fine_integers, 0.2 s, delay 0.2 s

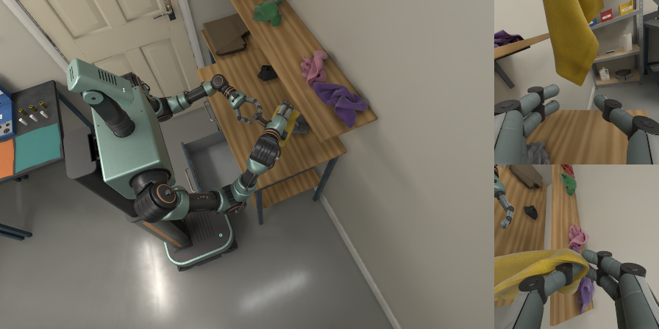R 567 -62 1330, 61 73 -31, 50 -6 86, 0, tips 0 -1 143, 12 14 146, -12 15 147. L 522 126 1075, 37 -91 -18, -88 -29 -37, 44, tips 0 31 145, 12 -30 147, -12 -30 146. Base. Camera 274 -607 2148, 11 43 -90, 93 -36 -6
56749,-6165,133021,13019,20447,17448,0,0,-88,14304,1151,1445,14577,-1152,1460,14689,52212,12584,107518,14812,-14723,16083,4435,0,3125,14534,1151,-3017,14656,-1152,-3022,14634,0,0,0

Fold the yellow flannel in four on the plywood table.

56736,-6131,133035,13030,20446,17445,0,0,1512,13314,1152,-67,13941,-1152,-339,13890,52202,12613,107519,14812,-14723,16082,4444,0,3134,14531,1151,-3027,14650,-1152,-3066,14626,0,5,-2
